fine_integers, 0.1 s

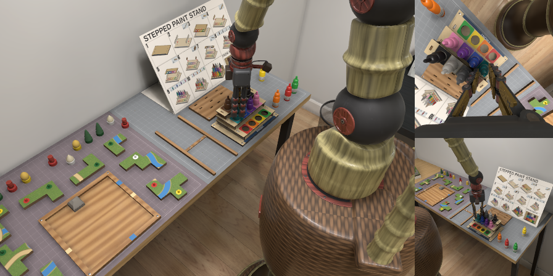R 317 -356 897, 0 1 -100, -24 97 1, 25. Base. Camera 229 581 1722, 14 -68 -72, -98 -20 0
31750,-35560,89694,-3830,31146,219,2547,0,0,0

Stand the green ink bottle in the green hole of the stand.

31744,-35564,91201,-3822,31143,219,2551,7,7,4
